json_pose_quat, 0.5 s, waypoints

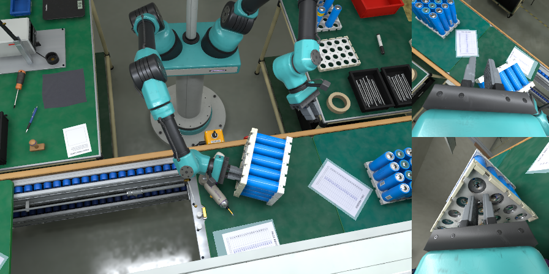R 776 111 988, 35 94 0, 70 -26 -66, 14. L 653 353 1216, 68 48 -55, 58 -82 1, 20. Camera 1180 -141 2257, -41 10 -91, 10 99 7
{"right": {"position": [0.776, 0.111, 0.988], "rotation": [0.583, -0.685, -0.173, -0.401], "gripper": 0.014}, "left": {"position": [0.653, 0.353, 1.216], "rotation": [0.140, -0.839, -0.270, -0.452], "gripper": 0.020}}

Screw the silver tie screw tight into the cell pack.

{"right": {"position": [0.775, 0.112, 0.988], "rotation": [0.705, -0.681, 0.186, -0.065], "gripper": 0.007}}
